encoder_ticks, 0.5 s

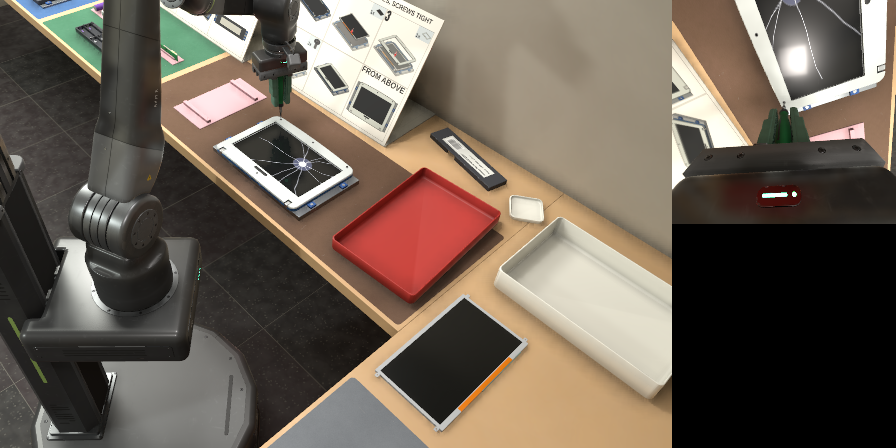R joints -64 31 84 -1 65 128, 336 403 83, 1 -1 -100, -90 -44 0, 17. Torso joints 348. Base. Camera 370 -765 900, 7 69 -72, 100 -4 5
1324,2399,3003,2039,2793,3504,17,348,0,0,2048

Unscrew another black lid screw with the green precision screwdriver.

1328,2408,3004,2047,2787,3943,8,348,0,0,2048
